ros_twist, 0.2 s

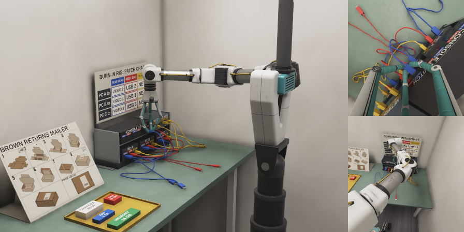R 717 -250 148, -1 1 -100, 99 14 -1, 14, tips 0 -11 200, 17 7 201, -10 3 201. Base. Camera -510 1583 781, 50 -83 -25, -86 -51 0

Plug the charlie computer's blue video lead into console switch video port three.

twist: {linear: {x: 0.000, y: 0.002, z: 0.003}, angular: {x: 0.01, y: 0.01, z: -0.04}}
gripper: {position: 0.000}
thumb: {thumb_x: 0.000, thumb_y: 0.102, thumb_z: -0.041}
index: {index_x: -0.037, index_y: -0.003, index_z: -0.018}
middle: {middle_x: 0.041, middle_y: -0.001, middle_z: -0.019}
cmd_vel: {linear: {x: 0.000, y: 0.000}, angular: {z: 0.00}}
